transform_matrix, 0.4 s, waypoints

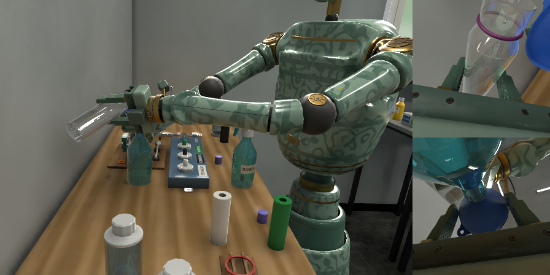R 649 -98 203, 28 80 53, -95 32 0, 81. L 749 -51 231, 76 -63 -14, -31 -17 -94, 49. Base. Camera 899 742 427, -46 -83 -31, -88 47 7
right matrix: 0.166 -0.947 0.276 0.649 0.499 0.322 0.805 -0.098 -0.851 0.004 0.526 0.203; gripper: 0.081
left matrix: -0.568 -0.305 0.764 0.749 -0.758 -0.167 -0.631 -0.051 0.320 -0.937 -0.136 0.231; gripper: 0.049
base: 0.000 0.000 0.000

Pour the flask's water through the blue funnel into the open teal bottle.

right matrix: 0.167 -0.947 0.275 0.648 0.499 0.322 0.805 -0.098 -0.851 0.003 0.526 0.204; gripper: 0.080
left matrix: -0.584 -0.257 0.770 0.750 -0.766 -0.139 -0.627 -0.050 0.268 -0.957 -0.116 0.234; gripper: 0.046
